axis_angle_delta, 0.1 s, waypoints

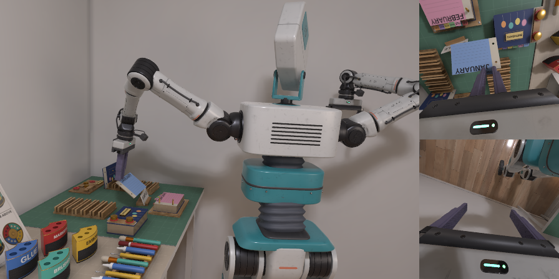R 285 -335 375, 0 0 -100, 0 100 0, 128. L 244 626 155, 3 13 -99, -98 21 0, 18. Base. Camera -1027 360 561, 98 -8 -17, -7 -100 6

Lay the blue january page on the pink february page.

right position: 0.0 0.0 0.0
left position: 0.3 -2.4 -0.5; rotation: -0.98 0.18 0.01 5.2; gripper: 0.0
base: 0.0 0.0 0.0
